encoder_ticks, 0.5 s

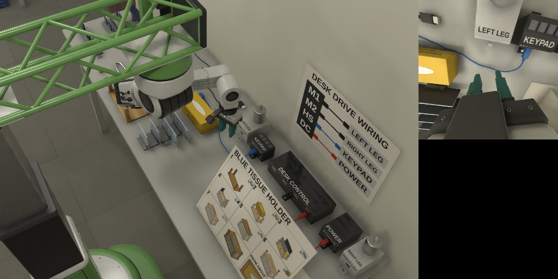R joints -99 50 108 108 -47 -88 -37, 629 153 99, 1 1 -100, 35 -94 0, 33. Torso joints 601. Base. Camera 39 -708 1370, 31 53 -79, 86 -51 0
923,2622,3275,3282,1516,1044,1623,33,601,0,0,2048

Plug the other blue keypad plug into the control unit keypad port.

889,2634,3171,3137,1473,1059,1581,33,601,0,0,2048
